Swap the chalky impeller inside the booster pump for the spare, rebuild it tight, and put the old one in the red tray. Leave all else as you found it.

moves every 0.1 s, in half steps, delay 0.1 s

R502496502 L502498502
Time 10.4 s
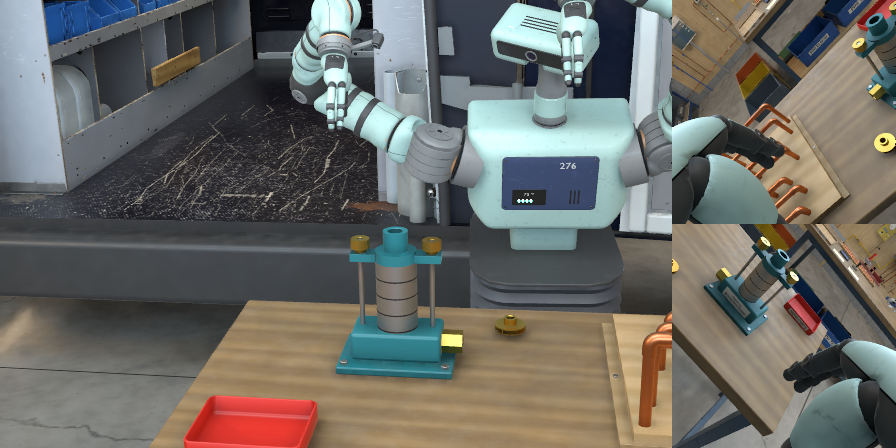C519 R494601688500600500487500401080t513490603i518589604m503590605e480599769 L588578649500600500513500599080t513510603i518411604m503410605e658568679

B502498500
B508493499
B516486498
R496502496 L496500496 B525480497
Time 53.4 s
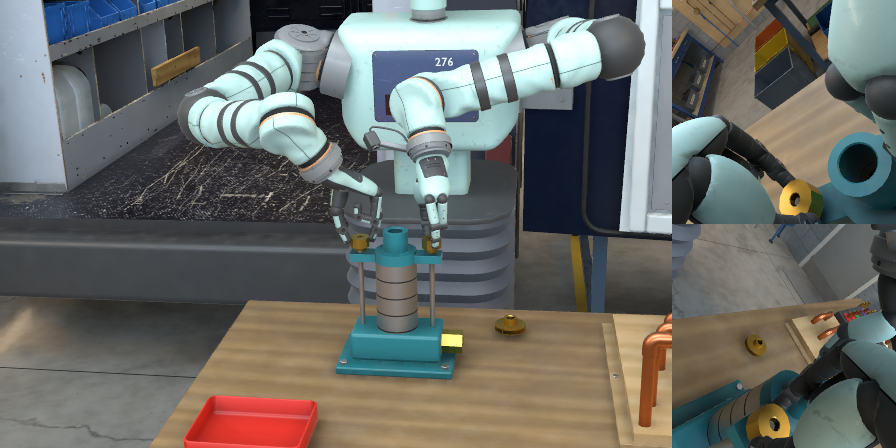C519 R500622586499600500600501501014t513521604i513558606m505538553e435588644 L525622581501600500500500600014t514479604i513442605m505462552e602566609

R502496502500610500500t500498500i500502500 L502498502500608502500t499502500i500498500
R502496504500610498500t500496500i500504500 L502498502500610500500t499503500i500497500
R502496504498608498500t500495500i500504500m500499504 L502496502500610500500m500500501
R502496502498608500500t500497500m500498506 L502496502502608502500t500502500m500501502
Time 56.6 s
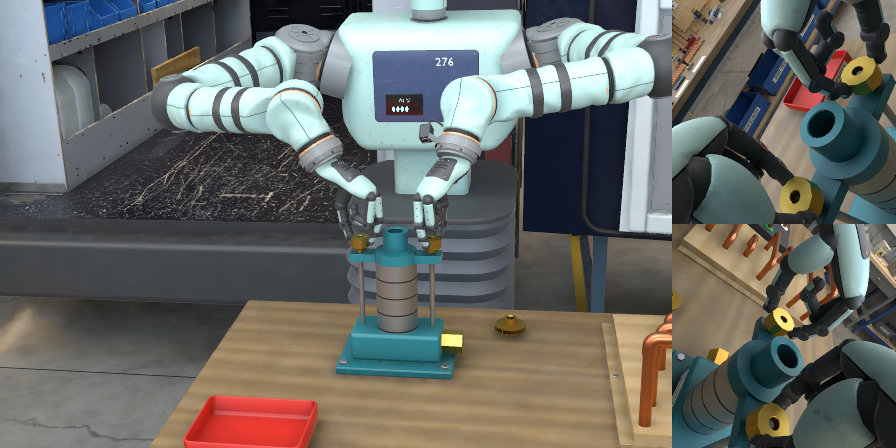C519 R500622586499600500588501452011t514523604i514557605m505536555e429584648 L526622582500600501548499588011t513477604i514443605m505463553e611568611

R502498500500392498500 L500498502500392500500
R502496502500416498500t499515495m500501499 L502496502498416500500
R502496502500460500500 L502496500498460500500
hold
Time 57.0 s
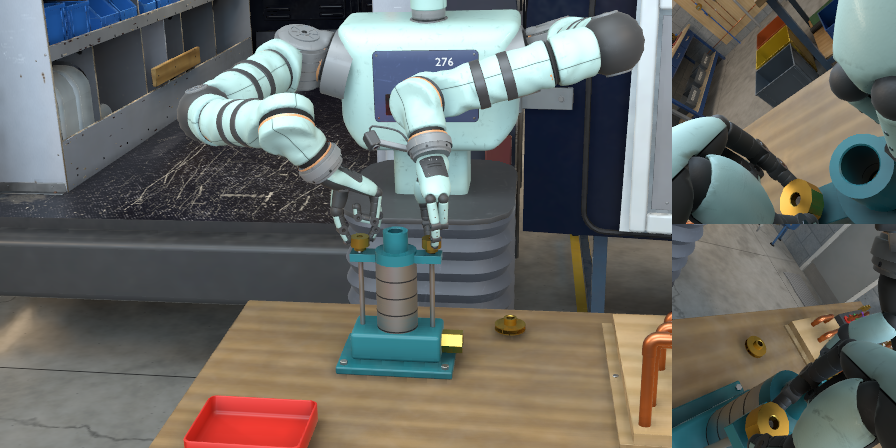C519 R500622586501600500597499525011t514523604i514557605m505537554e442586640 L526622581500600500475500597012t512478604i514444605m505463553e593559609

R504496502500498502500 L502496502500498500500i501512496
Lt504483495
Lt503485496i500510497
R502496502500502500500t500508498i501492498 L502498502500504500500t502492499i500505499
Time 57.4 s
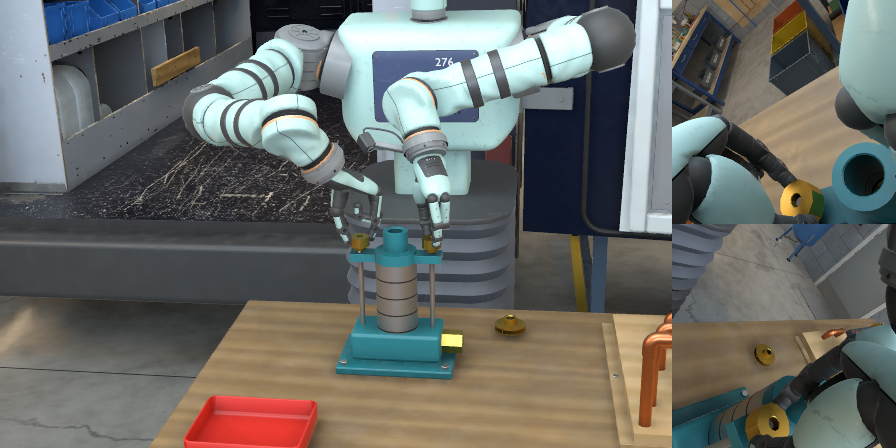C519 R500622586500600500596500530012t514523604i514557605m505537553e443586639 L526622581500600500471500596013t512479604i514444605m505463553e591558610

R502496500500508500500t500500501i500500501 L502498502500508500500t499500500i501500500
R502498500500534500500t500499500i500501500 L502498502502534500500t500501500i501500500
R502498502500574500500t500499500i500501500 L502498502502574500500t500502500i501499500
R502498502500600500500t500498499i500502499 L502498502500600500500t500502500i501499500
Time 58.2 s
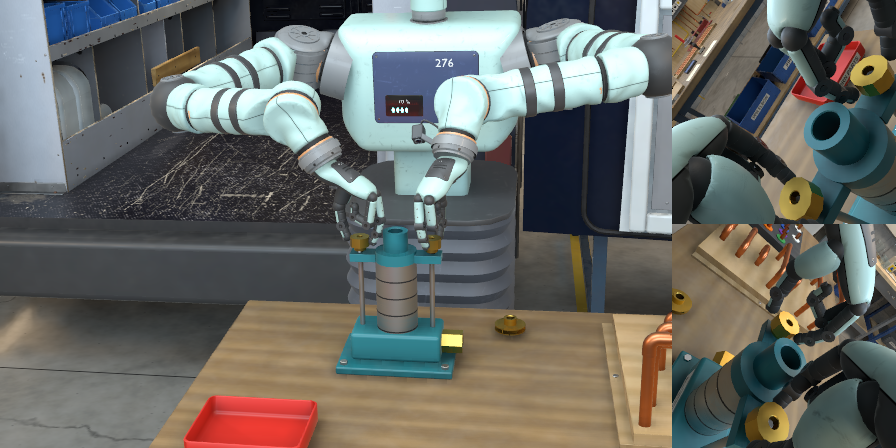C519 R500622586499600500581501442018t513519604i514561605m505537553e428582649 L526622582501600501558499582019t512483604i514440605m505463553e613570611

R500498500500608500500i499501500m500500505 L500498500500608502500m500500501
R500498500498608500500t500499500m500500505 L500498500502608502500
R500496500498610500500t499499500m500500504 L500498500502608502500m500501503
R500496500500610502500m500500504 L500498502500608502500i499500500m500501503
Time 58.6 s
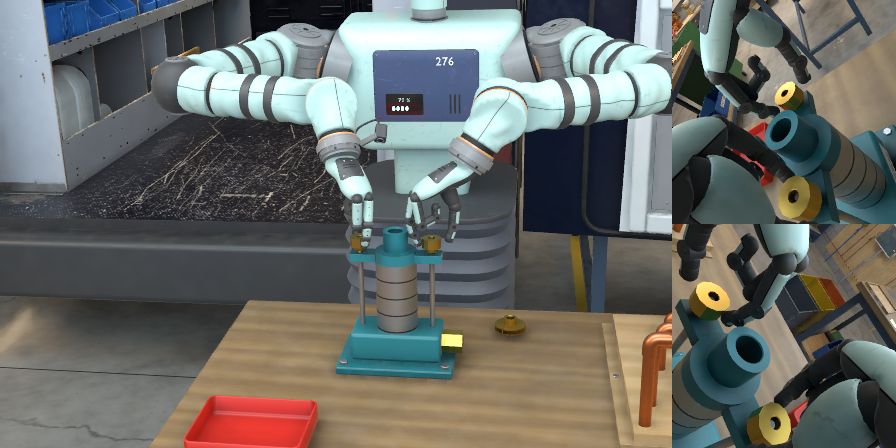C519 R500622587501600501513500401020t513517604i513562605m505537558e431575646 L526622581501600500599499512021t512484604i514439605m505463553e615577612

R502496500500610502500 L500498504500610500500
R500494502500584502500 L500496504500584502500
R500494504500540502500 L500496504500540502500
R500496504500510502500 Lm500500501
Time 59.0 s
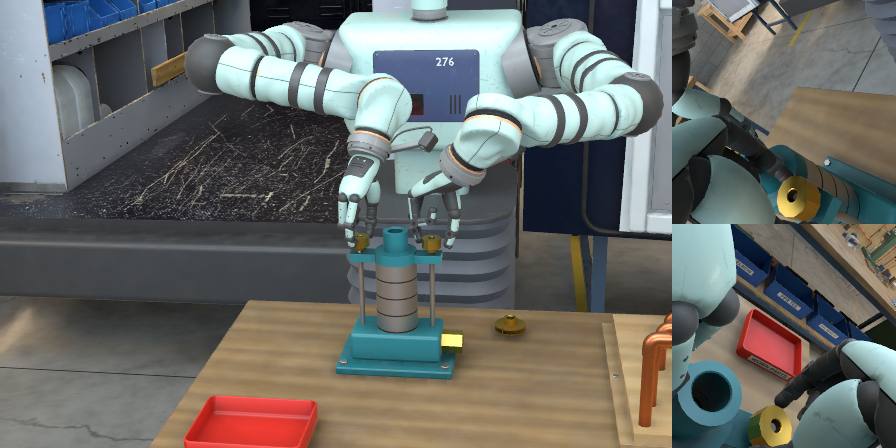C519 R500622586501600500439500421021t513516604i513562605m505537562e448564637 L526622581499600501579501438020t512484604i513438605m505464556e599583609

hold
L500496504m500500501
Li500499500m500500503
Lm500500504
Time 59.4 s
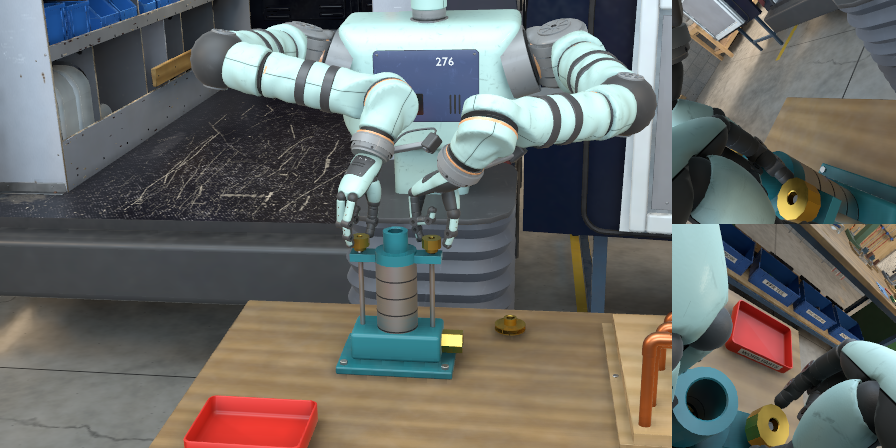C519 R500622586500600500437500422021t513516604i513562605m505537562e448564637 L526622581500600500578501437020t512484604i513438605m505464557e599582609

Lm500500504
L498498504
Lm500500502
hold
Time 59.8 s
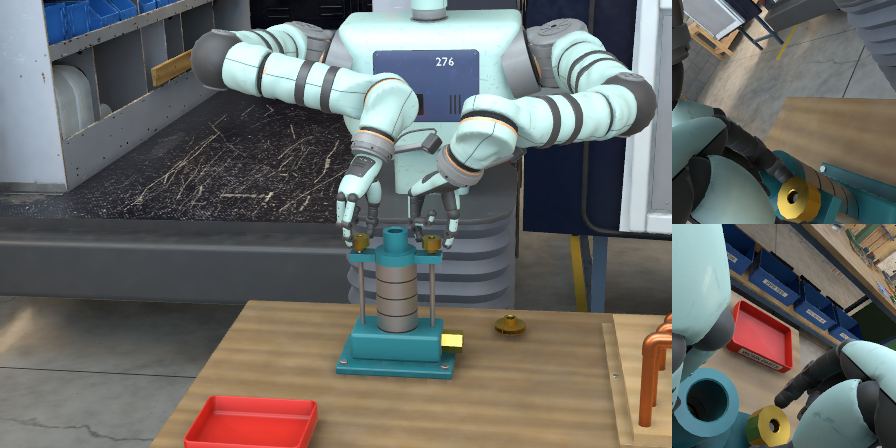C519 R500622586500600500437500422021t513516604i513562605m505537562e448564637 L525622581500600500578500437021t512484604i513438605m505464561e599582609

hold
Rt500505500i500495500 Lt501494500i500505500
Rt500510500 Lt501490500
R500498504500498500500t500507500i500495500 Lt500495500i499505500
Rt500499500i500495500 L502496502500498500500t500496500
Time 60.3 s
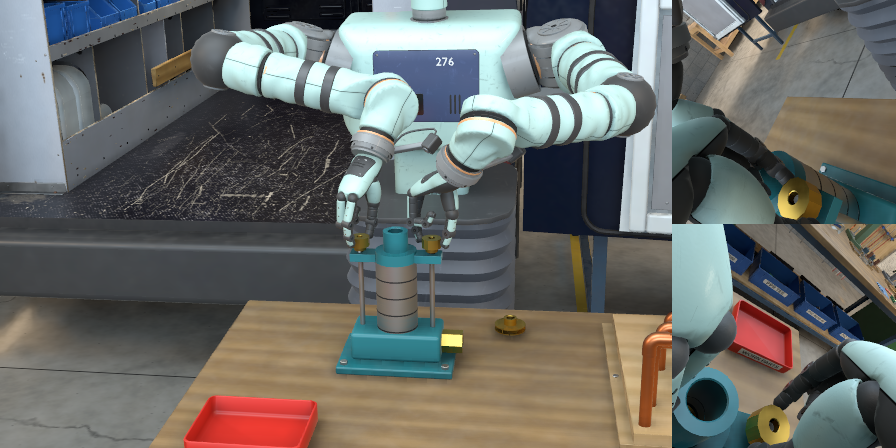C519 R500622586500600500437500422016t513519604i513559605m505537562e448564637 L525622581500600500578500437015t513480604i513440605m505464562e599582609

R500496502500494500500t500502499i500497499 L500496502500492500500t500498499i500505499
R500496502500482500500t501508498i501491498m500500499 L500496502498482500500t501491498i502511497m500500498
R502498502500446500500t501515496i502486496m500500497 L500498502498446498500t502486496i503517495m500500497
R502498502500410500500t501517495i502485495 L502498502500410498500t501485496
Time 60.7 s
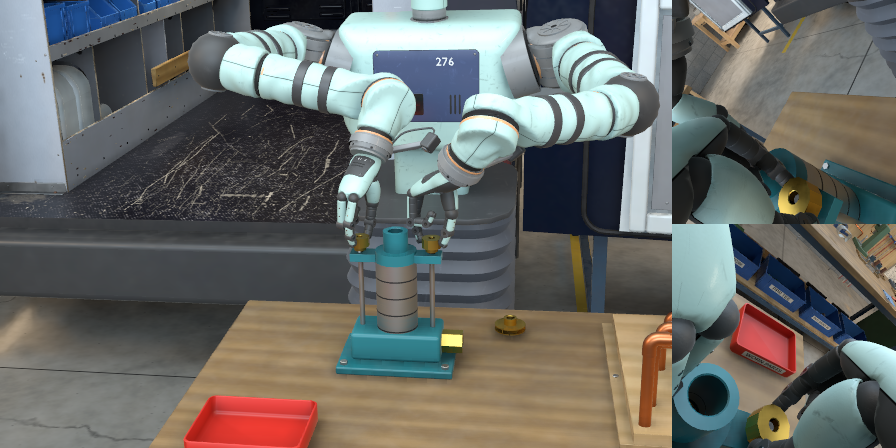C519 R500622586500600500443500418014t513521604i513557605m505537562e446565638 L525622581500600500582500443012t513478604i513442605m505464562e601582609

R500496504500396498500i502485495m500500497 L502496502500396500500t501485495m500500497
R498496504500392498500t500516496i502485495m500500497 L502496502500392502500i501516495m500500497
R498496502498392500500 L502496502500392502500
R498496502498392498500t499515496i502484495m500500497 L502496504500392502500t502485496m500500497
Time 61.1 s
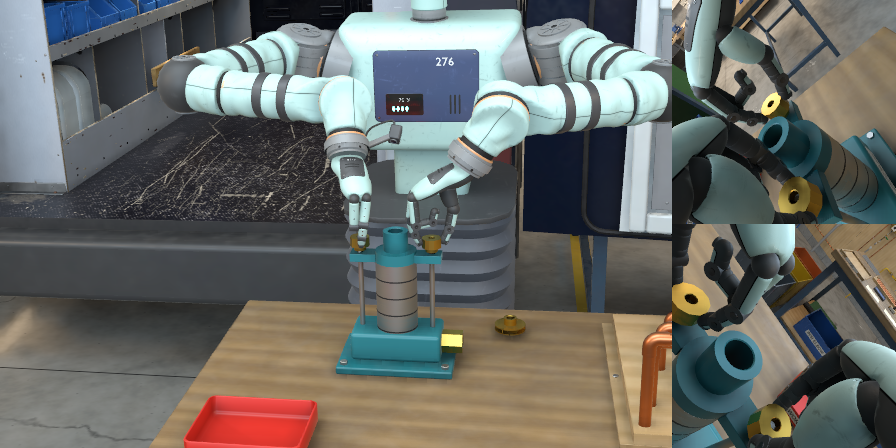C519 R500622586500600501515501401012t514523604i513557605m506537558e431576646 L526622581501600500599499514011t512477604i514443605m505464558e615577612

R498498500500392498500 L500496502500392500500
R498498500500392498500 L500496502498392500500
R500496500500392498500i503484495m500500498 L500496502498392500500m500500498
R500496500500392498500 L500496500500392500500
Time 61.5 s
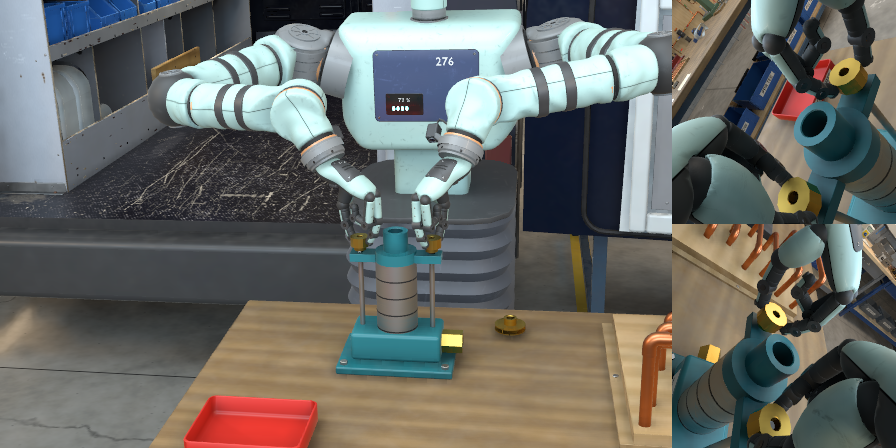C519 R500622587499600500583501444012t515523604i512557605m506537556e428582649 L526622582500600501557499582011t513477604i512442605m505464555e612567611

R500496500500392498500 L500496500500392498500
R502496500500400500500t497514496m500501498 L500496500498400498500m500499499
R502496500500438500500 L502496502496438498500
R502496500502478500500 L502496502498478498500
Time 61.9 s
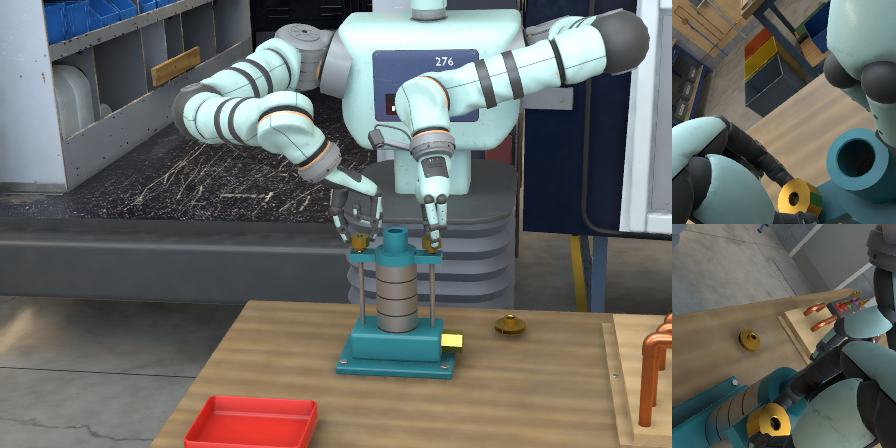C519 R500622586500600500598500520012t515523604i513557605m506537554e440585641 L525622581499600501480499598012t512478604i512444605m506463554e594558610

hold
hold
R502498502500500500500
hold
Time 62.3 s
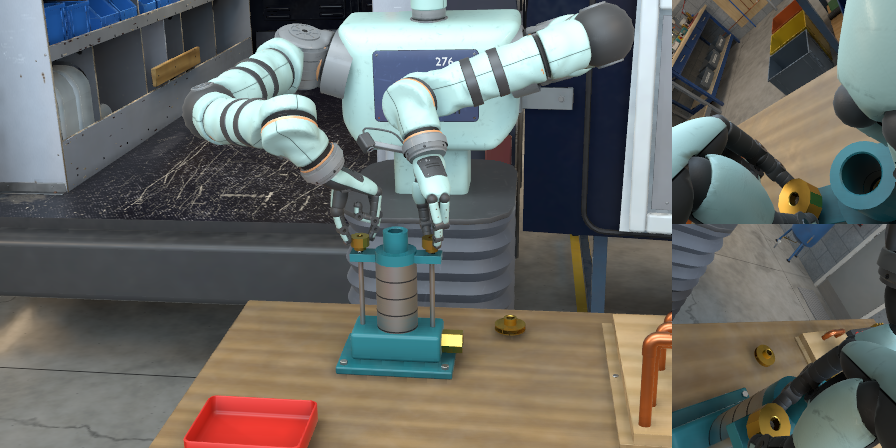C519 R500622587500600500596500530012t514523604i513557605m506538552e443585640 L525622582500600500471500596012t512478604i512443605m505463553e590557610

hold
hold
R502496500500506500500t498512497i502486496 L502496500500504500500t501486496i502513497
R502496498500518500500t499505499i501494499 L502496500500518500500t501494499i501505499
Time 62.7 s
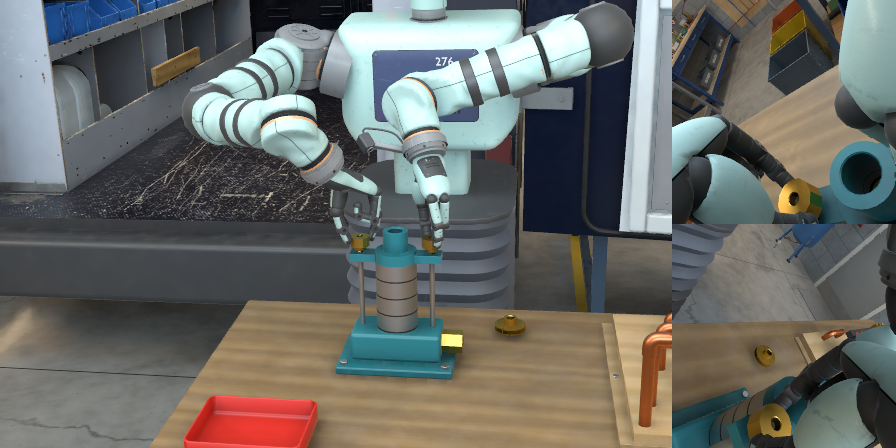C519 R500622587501600500595499530012t514523604i513557605m506538552e443585640 L525622582500600500471500596012t512478604i512443605m505463553e590557610

R502496500502554502500t500499500i500501500 L502498502500554500500t500501500i500499500
R502496500502590502500t500499500 L502498500500590500500i500499500
R502498500500606500500t501498500i500501500 L502498500500604500500t499502500i500499500
R502498502500610500500t501498500i500502500 L504498502500608502500t499502500i500498500
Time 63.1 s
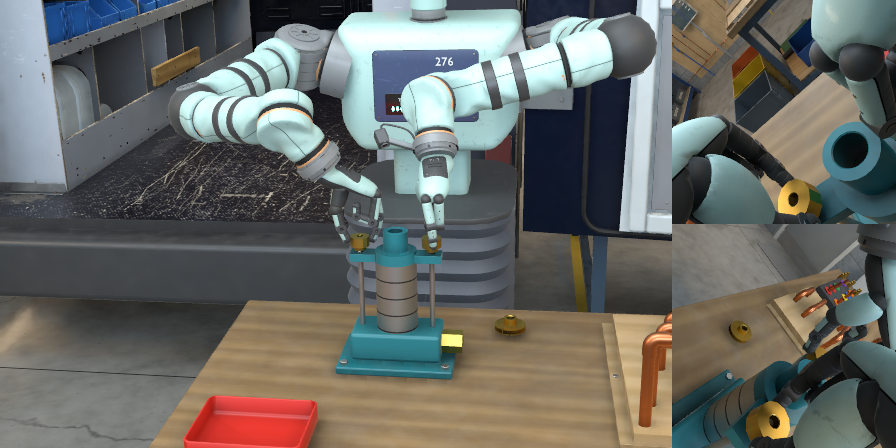C519 R499622586499600500600501491014t513521604i514559605m506538552e435585644 L525622581500600500510499599015t513480605i512442605m505463553e601563609

R503496506500610498500t501496500i500503500 L504498504502610502500t499504500i500496500
R504496504498608498500t500497500 L502496502500610502500i500496500m500501504
R502496502498608500500t500497500m500499502 L500496500500608502500t500503500i500497500m500500505
R502496500500608500500i499501500m500500505 L500498500500608502500m500500505
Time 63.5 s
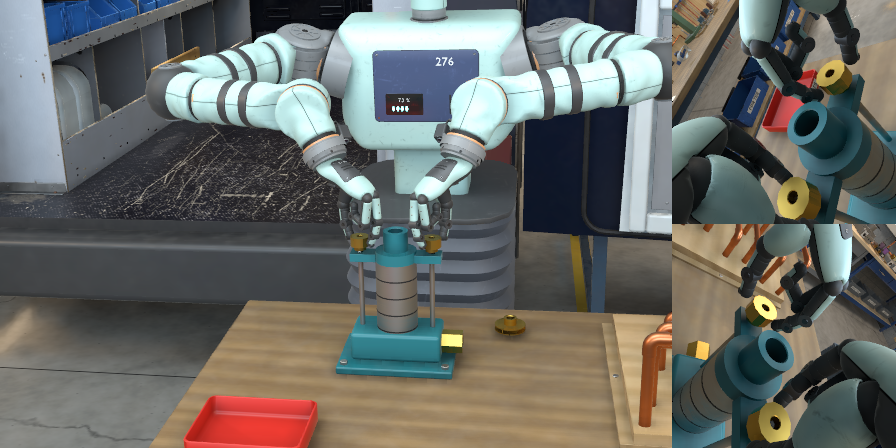C519 R500622586500600501560501420019t514518604i514562605m506538552e427577649 L526622582501600500580499560020t512483605i512438605m505463554e616571612

R500496500500608500500t499498500m500500506 L500498500502608502500m500500505
R500496500498610500500m500500505 L500498500502608502500m500500504
R500496502498610500500m500500504 L500498504500610502500m500500503
R500496502500602502500m500499504 L499496506500602502500i501500500
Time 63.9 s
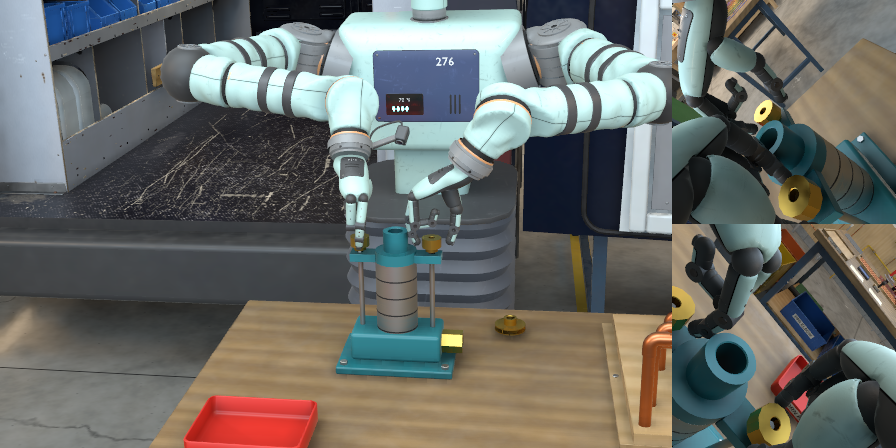C519 R500622586501600500481501402021t513516604i513562605m506538558e437569642 L526622581501600500598500481021t512484605i512437605m505463560e611580610

R500494504500562504500 L497496506500562500500
R502494504500522502500 L498496504498522498500m500500501
hold
hold
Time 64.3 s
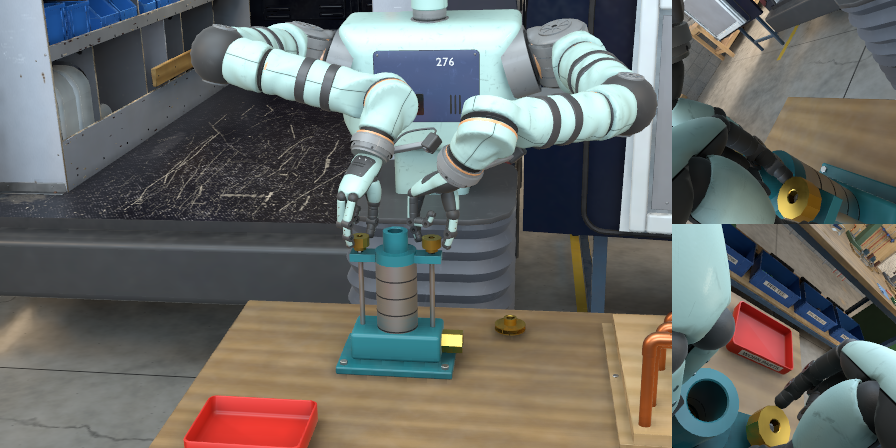C519 R500622586500600499437500422021t513516604i513563605m506537562e449562637 L526622581500600500577500437021t512484605i513437605m505463562e599582609

hold
hold
Rt500505500i500495500 L502498502500498500500t501494500i500505500
R500498502500498500500t500510500 Li500510500
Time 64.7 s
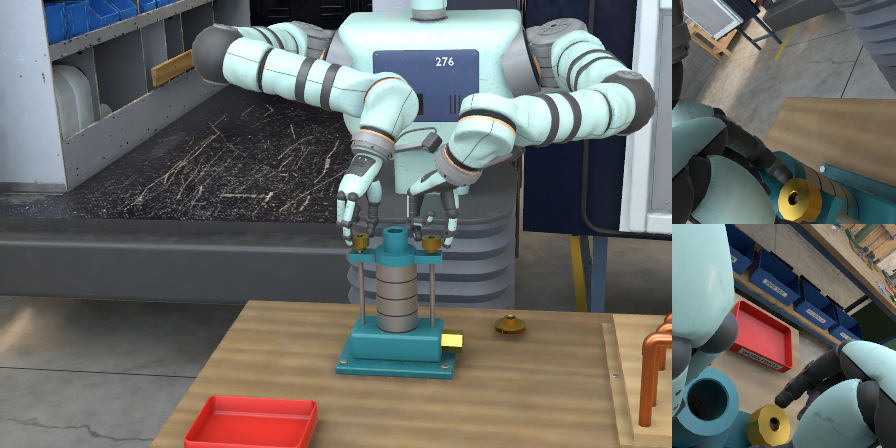C519 R500622586500600500437500422021t513516604i513563605m506537562e449562637 L526622581500600500578500437021t512484605i513437605m505463562e599582609

Rt500507500i500494500
R500496504500498500500t500501500i500494500 L500498504500498500500t500495500i500499500
R500496502500494500500t500502499i500497499 L500498502500492500500t500498500
R500498502500482500500t500509498i501491498m500500499 L502498500500482500500t500494498i501508498m500500499
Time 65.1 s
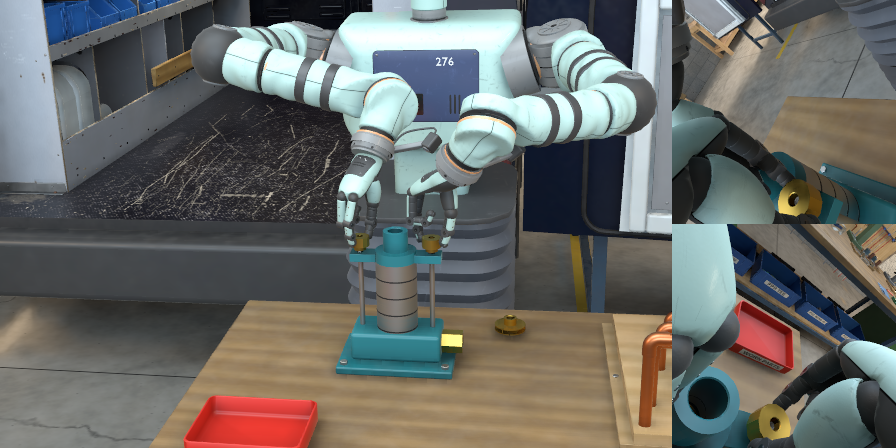C519 R500622586500600500438500421014t513521605i513558606m506537562e449562637 L525622582500600500578500438014t513479605i513442606m506463562e599582609

R500498502500446500500t501516496i502486496m500500497 L500498502500448500500t501489497i502516496m500500497
R500496504500410500500t501517495i502485495 L500496504498410500500t501487496i502518495
R498496504500396500500t501518495i503484495m500500497 L502496504498394500500t502486496i502518495m500500497
R498498502500392500500m500500497 L502496502500392500500t502485496m500500497e549452511
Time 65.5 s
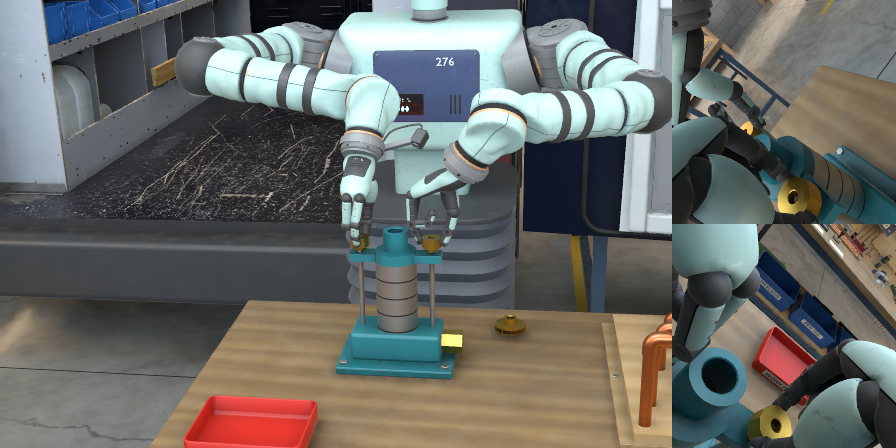C519 R500622586500600501483501401012t514522604i512556605m506537559e435571643 L526622581501600500599499484011t512477604i513443605m506463560e613579611

R500496502500392498500 L502496502500392502500
R500496502500392498500m500500497 L502496502500392502500m500500497
R500498502498392498500 L502496502500394500500t502485495
R500496500498392498500 L502496502500392500500
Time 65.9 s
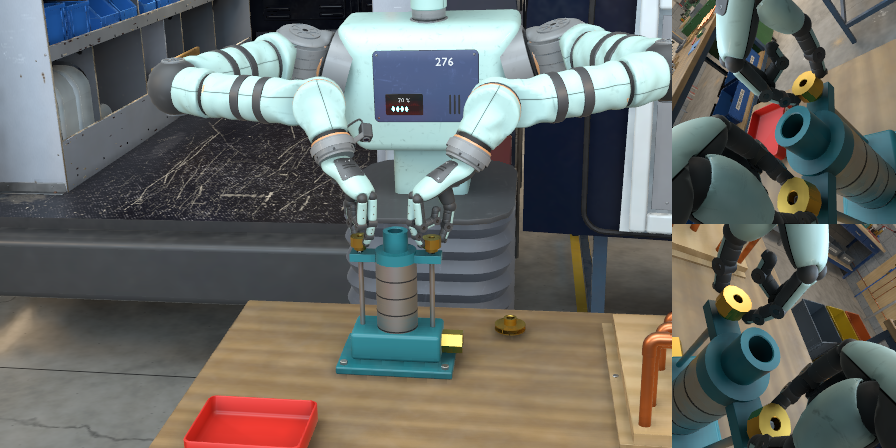C519 R500622587499600501553501415011t514522604i514557605m506537557e428577649 L525622582501600501585499553011t512477604i513443605m506463557e616570612

R500496500500392498500t499516495m500500498 L500496502498390500500m500500498
R500498500502392498500 L500496500498392500500
R502496500500390498500 L500496500498392500500
R502496500500398498500m500501498 L502496502498400498500m500499498
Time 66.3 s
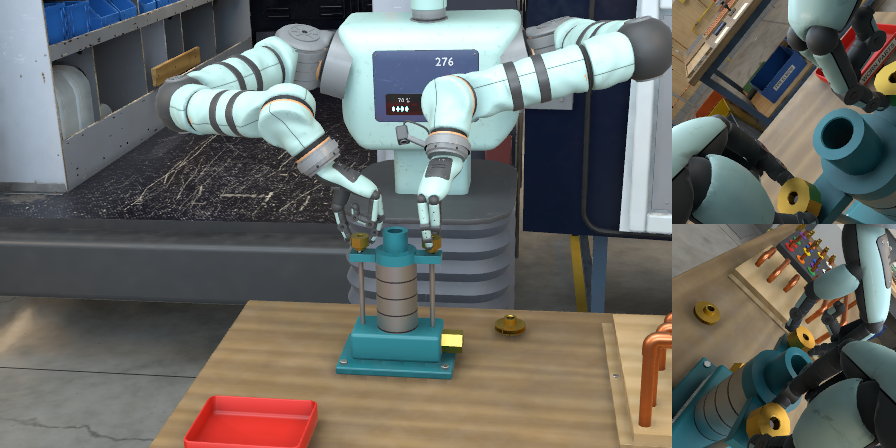C519 R500622586499600501598501481011t514523604i514557605m506537554e433584645 L525622582499600501519499598012t512478604i513443605m506463555e603562610

R502496500500438498500 L502494502498438498500
R502496500500478500500 L502494502498478498500
R504496502 L502496502
hold
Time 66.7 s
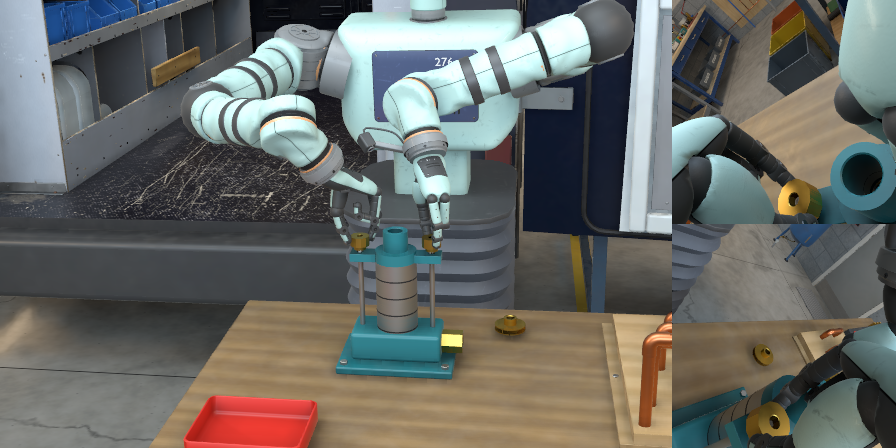C519 R500622586501600500596499529012t514523604i514557605m506538552e443584639 L525622581499600500470500595012t512478604i513444605m506462553e590555610

Rt499512497i501487496 Lt502487497i501512497
R502496502500506500500t500504499i500496499 L502496502500506500500t501496499i500504499
R502496502500518500500t500499500i500501500 L502496502500518500500t500501500i500499500
R502496500500554502500t500499500i500501500 L502496502502554500500t500501500
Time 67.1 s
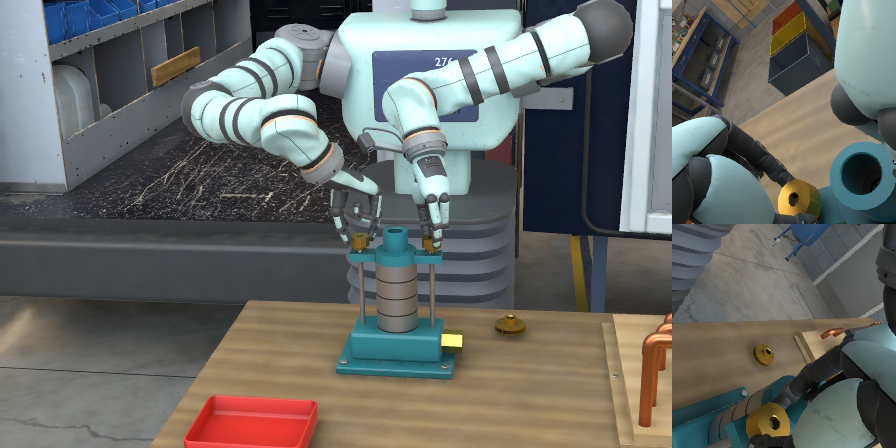C519 R500622586500600500596499528012t514522604i514557605m506538552e442584640 L525622581500600500472500596013t512478604i513443605m506462553e590555610

R502496502500590502500t500498500i500502500 L502498502502590500500t500502500i501498500
R502498502500606500500t500498500i500502500 L504498502500604500500t500502500i501498500
R502498502500608498500t500495500i500504500m500500502 L504496502500608500500t499504500i500495500m500500502
R502496504498608498500t499496500m500499505 L502498502500610502500t500504500i500496500m500501505
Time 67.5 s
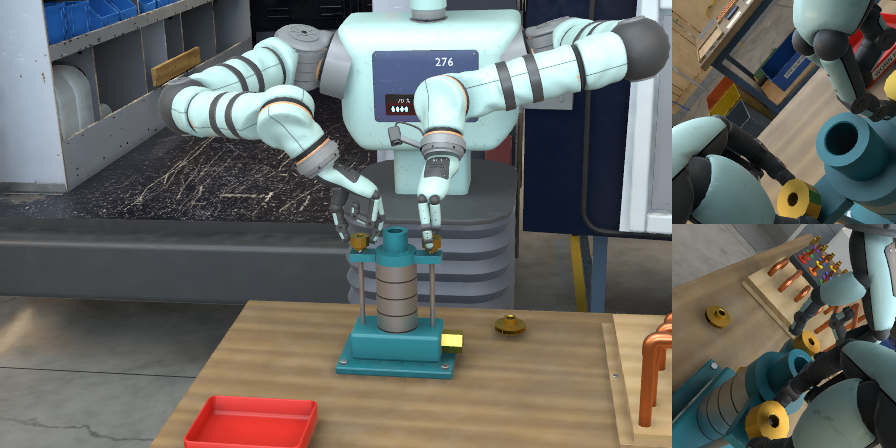C519 R500622586499600500595501469016t514520604i514560606m506538552e431583647 L525622581501600501530499596017t512481604i513441606m506462553e606564610

R502496504498606500500i499502500 L502498502500610502500m500502506
R502496502500608500500m500500505 L502496500500608502500t501501500m500501506
R502498500500608498500m500500505 L500496498502608502500m500500505
R502498500498608500500m499500505 L500498498502608502500
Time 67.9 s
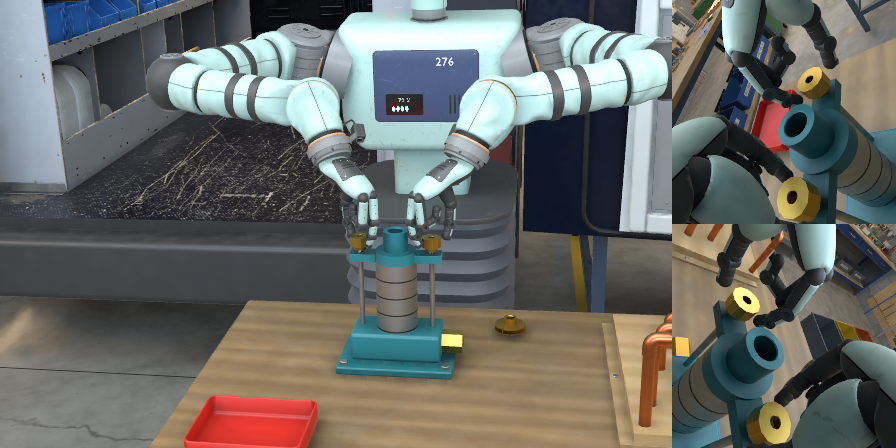C519 R500622587499600501542501409021t513516604i513563606m506537557e428573648 L526622582502600500591498542021t512484604i513437606m506464559e616571612

R500496500500610500500 L498498502500608502500
R500494500500610500500 L500498504500610502500
R500494502500602502500 L500496504500602502500
R500494504500562504500 L498496504500562502500
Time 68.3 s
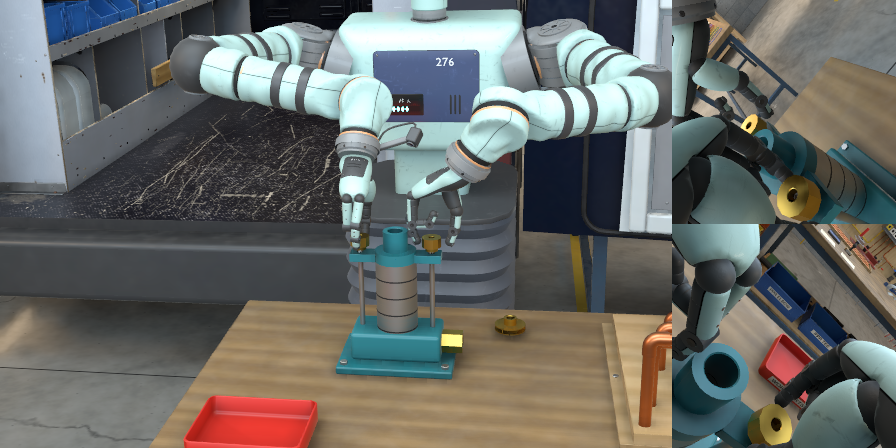C519 R500622586502600500461501408021t513516604i513563606m505537562e442565640 L526622581501600500592500461021t513484604i513437606m506463562e606581610

R500496504500522504500 L497496506500522500500
R500496504 L499496506
hold
Rt500502500i500496500 Lt500497500i500503500
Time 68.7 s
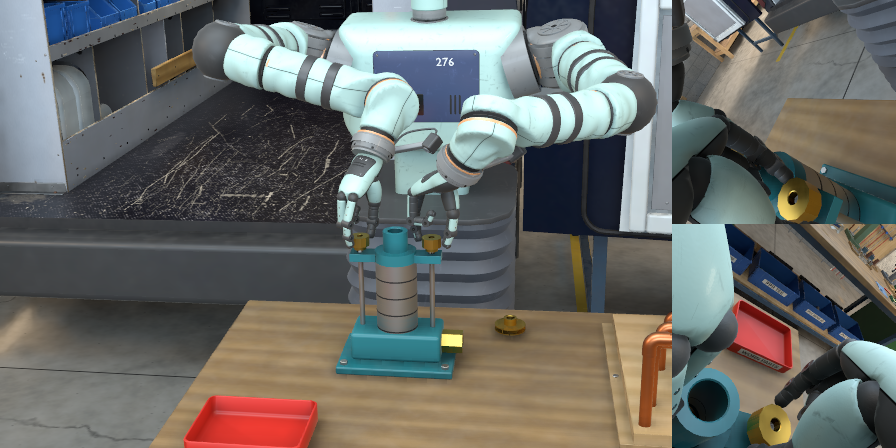C519 R500622586500600500437500422021t513516604i513563606m505537562e449560637 L526622581499600501578501437021t513484604i513437606m506463562e599581609

Rt500508500i500494500 Lt500492500i500509500
R500498502500498500500t500505500i500494500 L500498502498498498500t500498500i500502500
R500498502t499504500i499494500 Lt500493499i500507498m500500499
R500498502500498500500t499500500i500497500 L502496502500498500500t501489497i501512496m500500497
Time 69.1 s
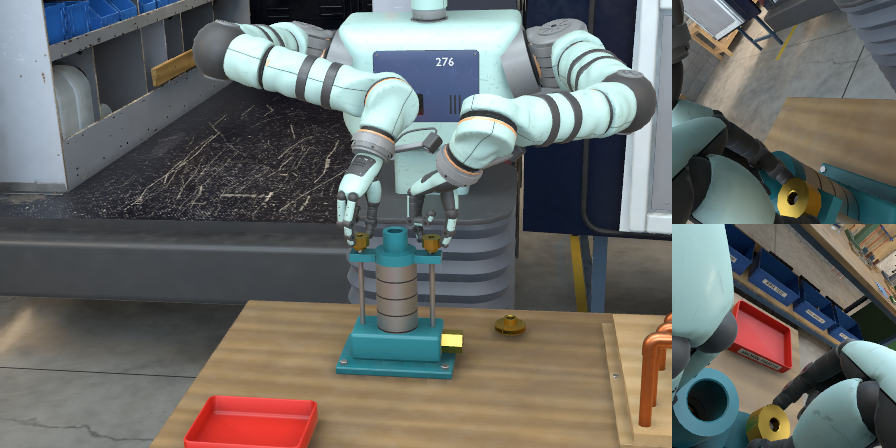C519 R500622586500600500438500422014t513520605i513559606m505537562e449561637 L525622581500600500578500437015t513479604i513441606m506463562e599581609

R500498502500494500500t500506499i501493498m500500499 L500496502500492500500t501485496i502516495
R500498502500482500500t501513497i502487496m501500497 L500496502500482500500m500500497
R502498504500446500500t501517495i502484494 L502496502500446500500i502515496m500500497e548492507
R502498504500410498500i502485495m500500497 L502496502500410500500
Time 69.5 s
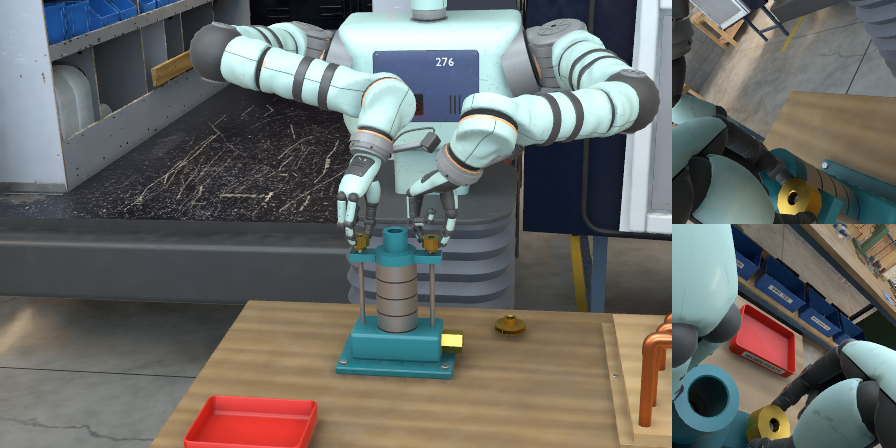C519 R500622586500600500443500418013t513521605i513556605m505537561e447562638 L525622581501600500582500443012t513477604i513443605m506463559e601581609

R500496504500396498500t501517495i502484495m500500497 L502496502500396500500m500500497
R500496502500392500500 L502496502498392502500
R500498502500392500500m500500497 L502498502498392502500
R500498502500392498500 L502498502500392502500m500500498
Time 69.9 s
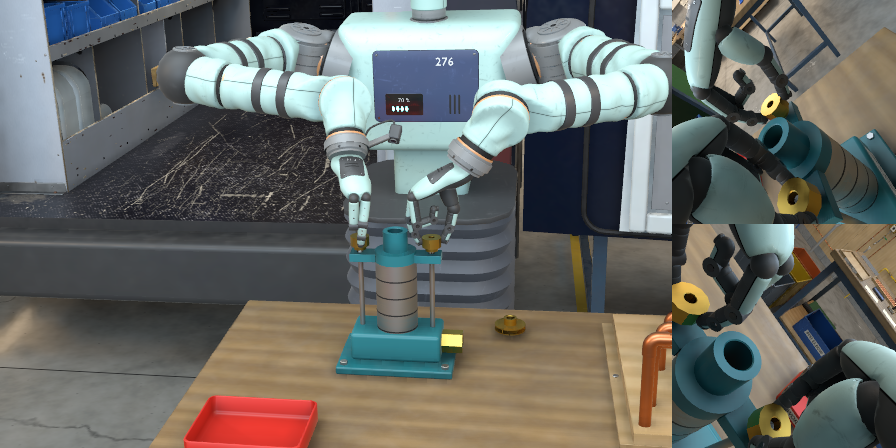C519 R500622586500600501514501401012t514522604i512556605m505537557e432572646 L525622581501600500599499514011t513477604i513443605m506463556e615574612

R500496502500392498500 L502496502500392502500
R498496500500392498500t500515496i503483495m500500498 L502496502500392500500
R500498500500392498500 L500498500500392500500m500499499
R500496500500392498500 L500496500498392500500
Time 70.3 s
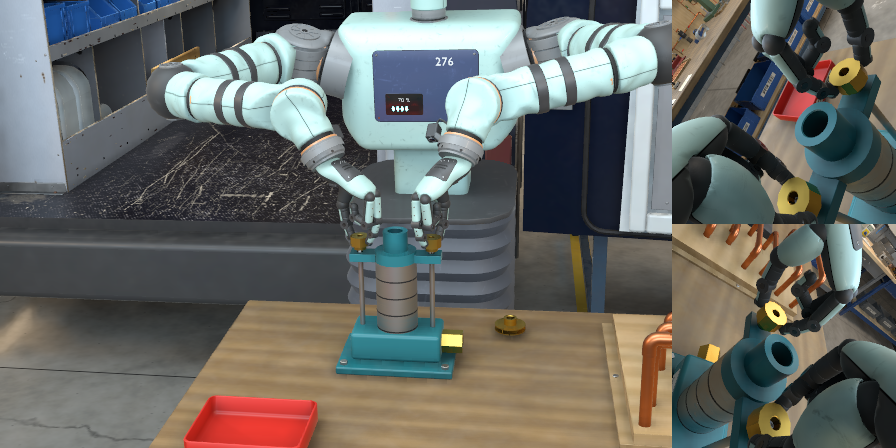C519 R500622586499600500588501452011t515523604i513557605m505537555e430581647 L525622582500600501548499588011t513477604i513443605m506463554e608562611

R502496500500392498500m500501498 L502496500498390500500
R502496500502398498500 L502496500500398500500
R502496502500436498500 L502496502498438500500t502485496
R504496502500478500500 L502496502498480498500
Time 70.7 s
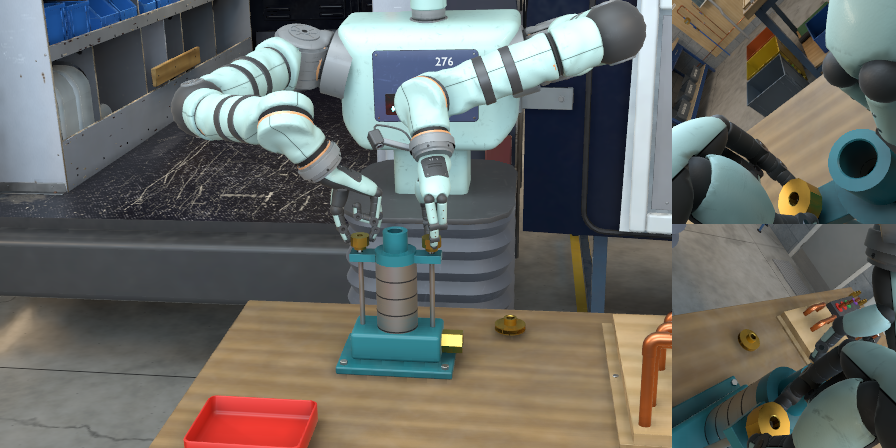C519 R500622586500600500598500520012t515523604i513557606m505538553e441584640 L525622581499600501479499598012t513478604i514444605m506462553e592555610

hold
Rt498515495i503482494 L502496502500500500500
Rt498511497i502486496 Lt502489497i501510497
R502496502500506500500t499504499i500495499 L502496502500506500500t500496499i500503499
